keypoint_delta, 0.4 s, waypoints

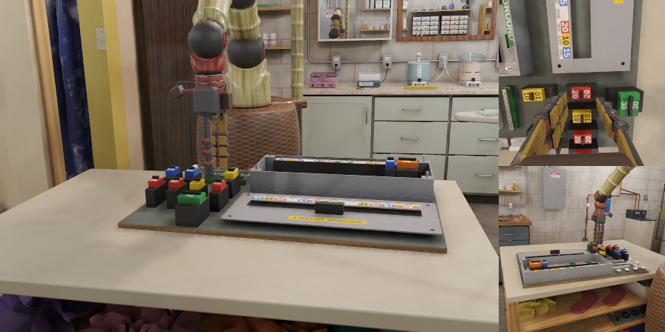R -89 292 1164, 1 100 0, -26 0 -97, 52. Camera 410, -1 25 97, 100 3 0

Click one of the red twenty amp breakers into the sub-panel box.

R502527501497500499497500499
